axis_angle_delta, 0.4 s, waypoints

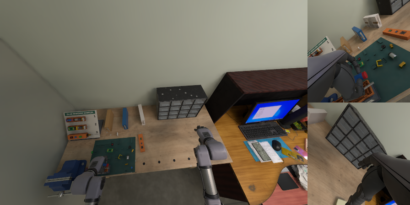R 445 -337 1108, 8 -22 -97, 100 -2 9, 96, tips 15 -12 123, 26 105 124, 5 106 125, -16 106 122, -40 102 103. L 365 319 979, 0 0 -100, -100 0 0, 5, tips 16 -31 109, 22 -57 111, 5 -45 63, -12 -42 56, -28 -40 51. Base. Camera 235 -7 1804, 61 -6 -79, -9 -100 0

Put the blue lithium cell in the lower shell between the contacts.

right position: 0.0 0.0 0.0; rotation: -0.97 -0.18 -0.18 0.1; thumb: 0.0 0.0 0.0; index: 0.0 0.0 0.0; ring: 0.0 0.0 0.0
left position: -1.5 9.2 0.7; rotation: 0.03 0.00 1.00 10.2; gripper: 0.0; thumb: 0.3 -1.8 -0.9; index: -0.1 1.7 -1.2; middle: 0.0 0.0 0.0; ring: 0.0 0.0 0.0; little: 0.0 0.0 0.0
base: 0.0 0.0 0.0
